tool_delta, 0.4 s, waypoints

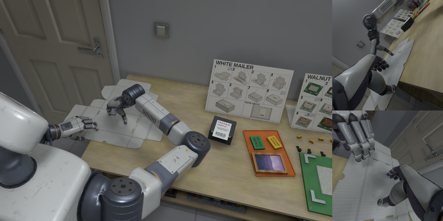R -213 855 768, -1 100 2, -81 -2 59, 79, tips 15 0 125, 21 94 126, 5 94 125, -12 95 121, -28 96 107. L -327 852 669, 33 85 41, -78 49 -39, 60, tips 15 -10 124, 21 -84 125, 4 -85 125, -13 -85 122, -28 -87 109. Base. Camera 894, 1 72 69, 100 -2 0

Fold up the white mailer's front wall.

R507531527503500496501t500499500i500501500m500500500r500500500l500500500 L501500501500500500499t500500500i500500500m500500500r500500500l500500500
